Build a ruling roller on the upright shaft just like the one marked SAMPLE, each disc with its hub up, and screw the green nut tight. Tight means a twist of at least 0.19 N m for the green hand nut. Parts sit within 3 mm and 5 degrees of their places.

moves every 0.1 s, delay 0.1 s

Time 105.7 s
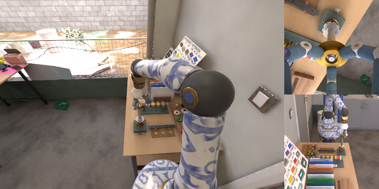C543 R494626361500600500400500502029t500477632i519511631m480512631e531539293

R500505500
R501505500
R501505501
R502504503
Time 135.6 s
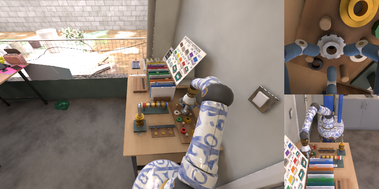C543 R582671394500600500400500499043t500470632i526515633m474515633e566571323

R500506500
R501512500
R501515500
R500513500
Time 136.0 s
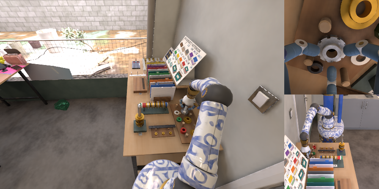C543 R582675394500600500400500499043t500470632i526515633m474515633e566572324

R499508499
R500503499
hold
hold
R500501500t500504500i498499500m502499500
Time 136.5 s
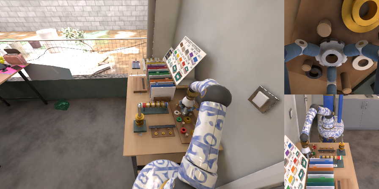C543 R582677394500600500400500499043t500470632i525515632m474515633e567573325

Rt500506500i493496500m507496500
Rt500506500i491495500m509495500
Ri496498500m504498500
Rt500498500i499500500m501500500
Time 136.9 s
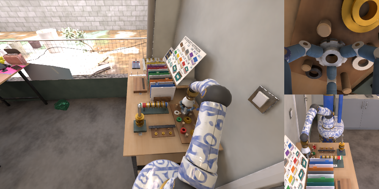C543 R582677394500600500400500499032t500476632i521512633m479512633e567573325

Rt500501498i495498497m505497497
Rt500505497i490495494m510495494
Rt500508496i487493492m513493492
hold
hold
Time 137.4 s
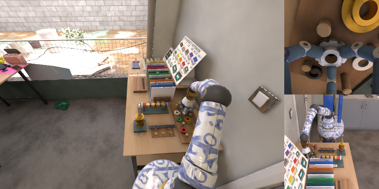C543 R582678394500600500400500499030t500476631i520511631m480511632e567573325

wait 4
R500499500
R500492500
R500482500
R498467499
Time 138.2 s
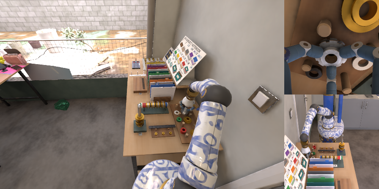C543 R582677394500600500400500499030t500476631i520511631m481511631e566573325

R496454499
R490448496
R484448494499500500500
R475451491
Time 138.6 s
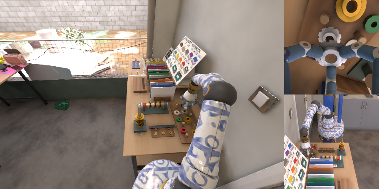C543 R580660393500600501400500499029t500476631i520511631m481511631e564565320

R468455489
R462462486499501500500
R457468484
R453474483
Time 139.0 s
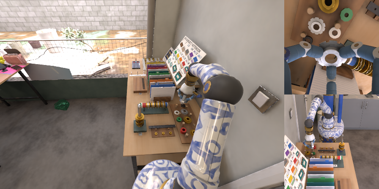C543 R568641389500600501400500499029t500476631i520511631m481511631e556553312

R450477482
R450479481499501501500
R450480481
R450480482
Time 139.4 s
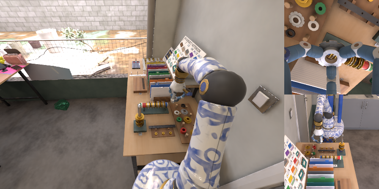C543 R548631381500600500400500500029t500476631i520511631m481511631e547545303

R449480482
R449482482
R449486481499501500500
R448490481
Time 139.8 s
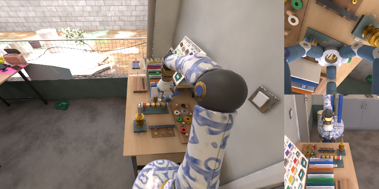C543 R527623373500600500400500501029t500476631i520511631m481511631e539540295

R448493481t500508496i489493494m511495494
R449498481
R452502482
R462504486
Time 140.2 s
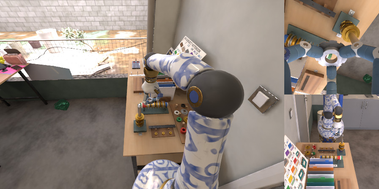C543 R506620365501600500400501502029t500476632i520511632m481511631e533538291

R473503490
R486502495
hold
R500499500500500501500
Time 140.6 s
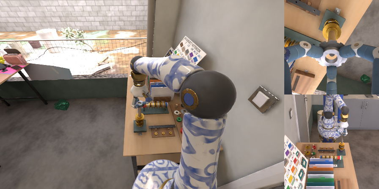C543 R494622361501600500400501502029t500476632i520511632m481511631e530538291

hold
R500500500
R500502501
R501504501
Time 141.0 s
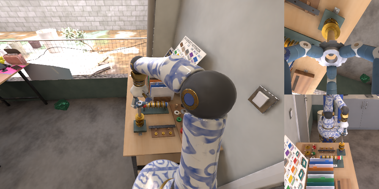C543 R493622361500600500400500502029t500476632i520511632m481511631e530538291

R501505501
R500506500
R500506500
R500506500
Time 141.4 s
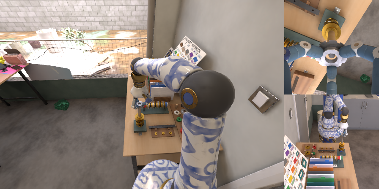C543 R494624361500600500400500502029t500476632i520511632m481511631e530539292

R500506500
R500505500
R500505500
R500505500
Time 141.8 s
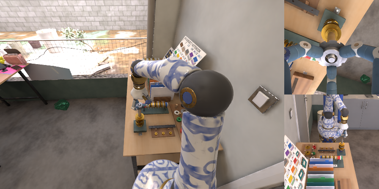C543 R493627361500600500400500502029t500476632i520511632m481511631e530539293

R501506500i488494493m510494495
R502505502
R502504503
R503503504
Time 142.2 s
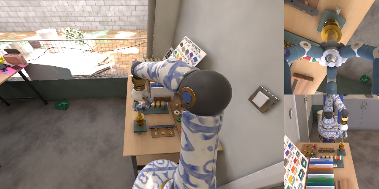C543 R494629361500600500400500502029t500476631i520511632m481511632e530539294

hold
hold
hold
R503501505t500504497i492496496m505496497
R505501507t500501500i499499500m501499500
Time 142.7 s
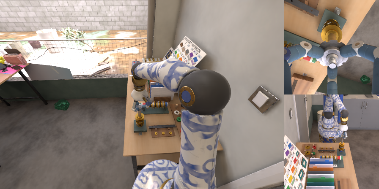C543 R494630362500600500400500502030t500477631i521511632m482512632e530540294

R506503508t500499500i499500500m499500500
R507506507t500497501i499500500m498501500
R507507504t500496500i497499498m497502500
R508507502500501501500t500496500i496498498m497502500
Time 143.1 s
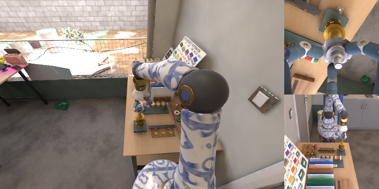C543 R495631363500600500400500502037t500476631i529516635m482512632e531540296

R507507502501501506500t500495500i496498497m494503500
R506509501501500511500t500496501i494498497m494502501
R504512501501500515500i493498497
R503515501500500518500t500499501i492498497
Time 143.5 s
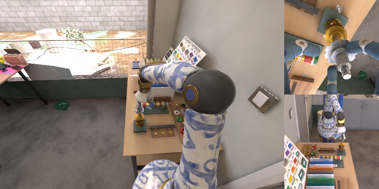C543 R497635363490599500401490502045t500470632i531515633m476515632e533540295

R501517502501500519500i492499497
R501518502501500520500i491499497
R501519502501501520500
R501520503501501519500i491499497
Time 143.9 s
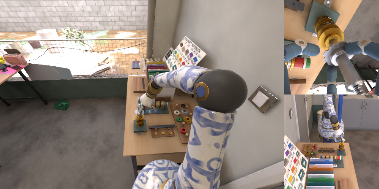C543 R497642363464593500407464501046t500470632i530515632m474515633e540540296

R501520503501501513500i490499497
R501519503
R500512502i489498497
hold
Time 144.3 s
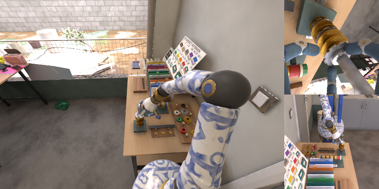C543 R496649363450587501413450502046t500470632i529516632m474515633e547544301

Ri488498497
hold
R501500503
R504498500i488498497
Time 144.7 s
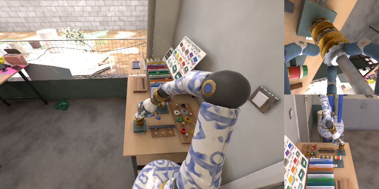C543 R496650362450587501413450502045t500470632i528516632m474515633e548544302

R509495497
R521487497
R535480499500500499500
R546483502500499497500i501499500
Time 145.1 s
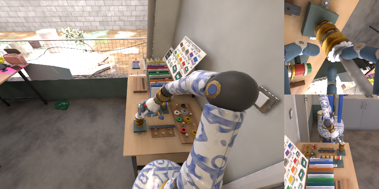C543 R502646361450587501413450502039t500470632i519515630m474515633e548543298

R551492505499499494500i507500502
R554502508499499491500i508501502
R554509508499498489500
R554512508500498488500i503501501
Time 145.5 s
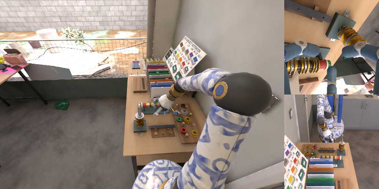C543 R523644363459591500409459501042t500470632i524514632m474515633e551542295

R555512509500498488500
R555512509500498488500
R555513509500498487500
R554513509500499487500
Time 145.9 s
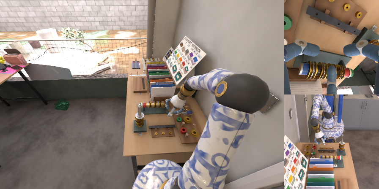C543 R546649367473596499404473498044t500470632i526515632m474515633e556545298

R554513509500499487500
R554515509501498488500
R552518509501498488500
R545528507501499489500
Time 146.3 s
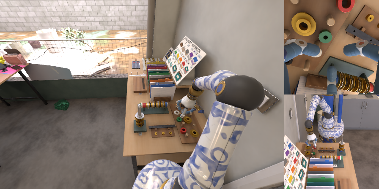C543 R569655371489599499401489495044t500470632i526515632m474515633e560549303

R535536506501499491500
R521536504
R510529502500500497500
R502517500
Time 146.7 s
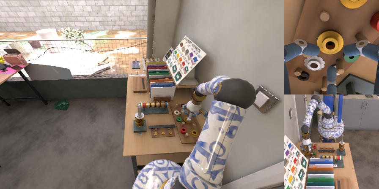C543 R582668373498600500400498494044t500470632i526515632m474515633e565556310

hold
R500500500
hold
hold
hold
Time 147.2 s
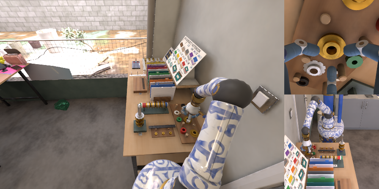C543 R582671373500600500400500494044t500470632i526515632m474515633e565558312

R500506500
R500513500
R500516500
R500514500
R500508500
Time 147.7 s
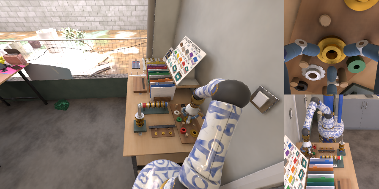C543 R582676373500600499400500494044t500470632i526515632m474515633e566560314

hold
hold
Rt500507500i495497500m504497500
Rt500511500i491495500m509495500
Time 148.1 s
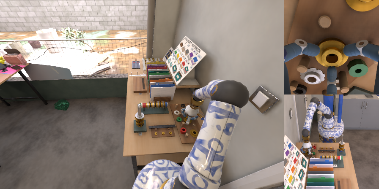C543 R582677374500600500400500494043t500470632i526515632m475515632e566561315

Rt500504499i496498498m504497498
Rt500505497i492496495m508495495
Rt500507495i489494492m511493492
Ri490494494m511494494
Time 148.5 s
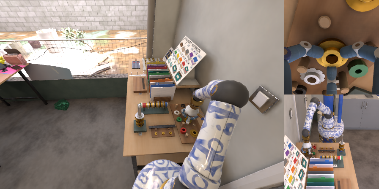C543 R582678373500600500400500494031t500477631i520512631m479512631e566561315

Rt500507497i491494496
hold
hold
Ri490495495
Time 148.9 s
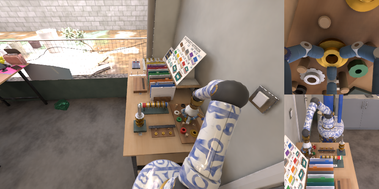C543 R582678373500600500400500494030t500477632i520511631m480512631e566561315

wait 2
R500496500
R500489500
R499476500
R498462499
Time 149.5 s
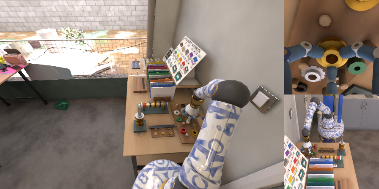C543 R582675373500600500400500494030t500477632i520511631m480512631e566560314

R494452499
R488449498
R481450498500501500500
R474453497
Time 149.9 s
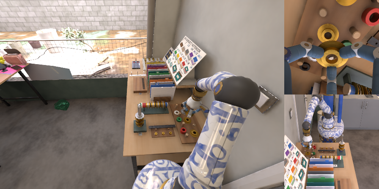C543 R578655373500600500400500495030t500477632i520511631m480512631e561551306

R466458496
R460463495499501501500t500508496m510493495
R455469494499502501500
R452474494
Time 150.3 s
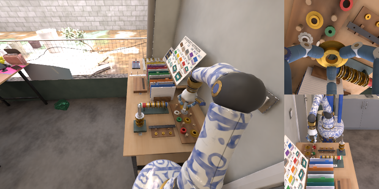C543 R564638371500600501400500497030t500477632i520511631m480512631e553544298

R450478494499501500500
R450480493499501500500
R450480493499502500500
R450479493
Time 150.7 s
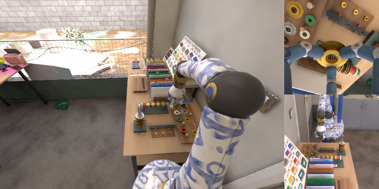C543 R544629368501600500400501499029t500477632i519511631m479511632e544539292

R449481494500501501500
R448484493500501501500
R448487493
R447491493499501501500
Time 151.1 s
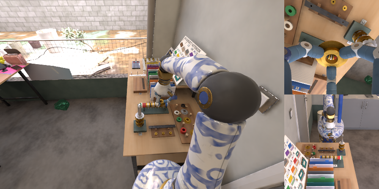C543 R522622365501600500400501501029t500477632i519511631m479511632e538537288

R447496493
R448501493
R456503494t500508495i492494495m510493494
R468504496
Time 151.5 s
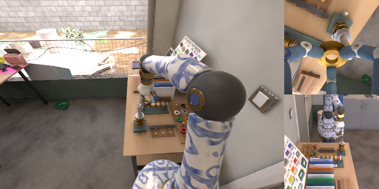C543 R501621362500600500400500502029t500477632i519511631m479511632e533538289

R481503498
R492501499
hold
R500499500
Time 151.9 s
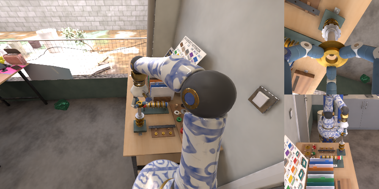C543 R494622361500600500400500502029t500477632i520511631m480511632e531538291

hold
R500501500
R501503500
R501505500
R501505500
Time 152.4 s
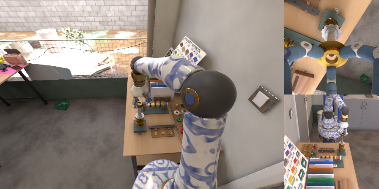C543 R494622361500600500400500502029t500477632i520511631m480511632e531538292

R500505500
R500506500
R500506500
R500506500
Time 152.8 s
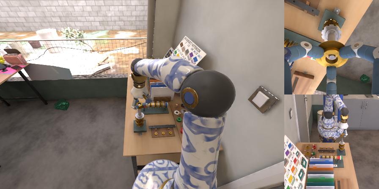C543 R494625361500600500400500502029t500477632i520511631m480511632e531539292

R500505500
R500505500
R501505500
R501505501
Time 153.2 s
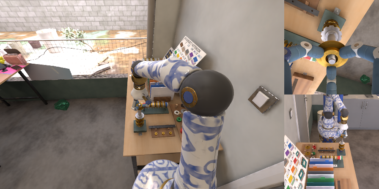C543 R494627361500600500400500502030t500477632i520511631m480511632e531539293

R502505502
R503504503
R503503504
hold
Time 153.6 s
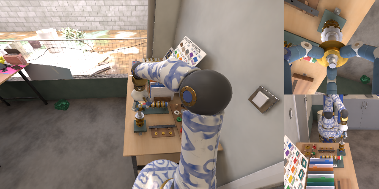C543 R494629362500600500400500501030t500478631i521511631m480512631e531539294

hold
R503500505t500506496i490495495m507493495
R504501507t500503498i495498498m503496498
R505503508t500499500i499500500m500501500
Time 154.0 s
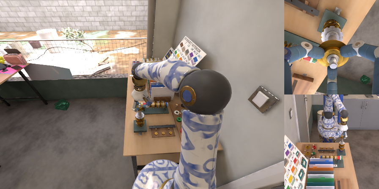C543 R494630362500600500400500501030t500478631i523511632m481512631e531540295

R505505507t500498501i498500500m498502501
R506507505t500496501i497499499m497503501
R507507502t500496501i496498498m496502501
R507507501501501505500t500495500i496498497m496503500
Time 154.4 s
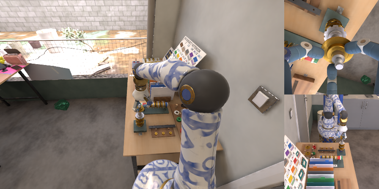C543 R496631364500600500400500501037t500477631i530515634m481512631e531540296

R506508501501501511500
R505511501501500515500i494498497
R503514501500500517500i492498496
R501516501500500519500
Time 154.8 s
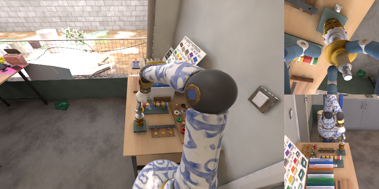C543 R497635363487599500401487502044t500473631i531515633m477515631e535540295

R500517502501501519500i491499497
R501517503501501519500
R501516503501501518500i490500497
R501516503501501513500e524509511
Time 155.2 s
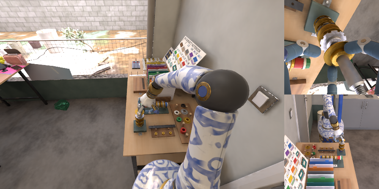C543 R497642363462593500407462502043t500472631i531513631m477515631e542541297

R500514502501501508500i489500497e518508509
R499509502i488500497m499500500
Ri487500497
hold
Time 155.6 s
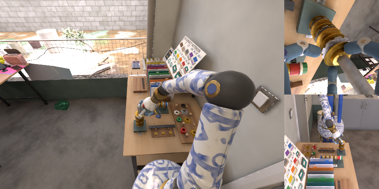C543 R496647363451587501413451502043t500472631i530513631m476515631e549544300

Ri487500497
R501500503
R503499500i487501497
R507496497i486500497m501500500
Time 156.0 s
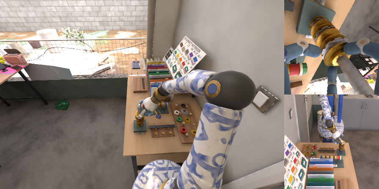C543 R497647362450587501413450502042t500472631i528514632m476515631e549544300

R518488498
R530481501500500500500
R540482508500500498500t500499501i500499500m499500501
R545489515499500496500i508500503
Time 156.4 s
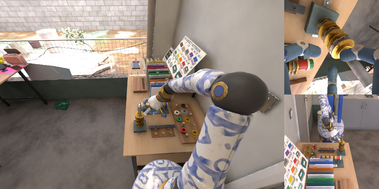C543 R505642362451587501413451502035t500472631i516514629m476515631e550542295

R546499522499500493500t500498501i509501503m498500501
R546507527499500492500
R544511529499501491500t500499501i503501501
R544512529499501491500i502501501
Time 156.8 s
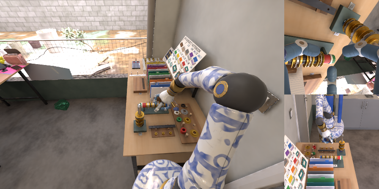C543 R525642371459591500409459502042t500470632i524514632m475515632e554544299

R543512529500501490500
R544512529500501490500
R543512529500500491500
R543512530500500491500
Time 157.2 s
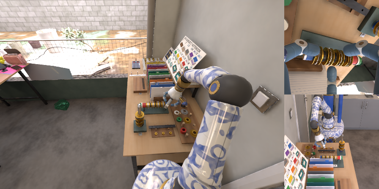C543 R543647383471596500404471504043t500470633i526515633m475515632e558552308

R544512530500501490500
R543512529500501490500
R543512529500501491500
R543513529500501491500
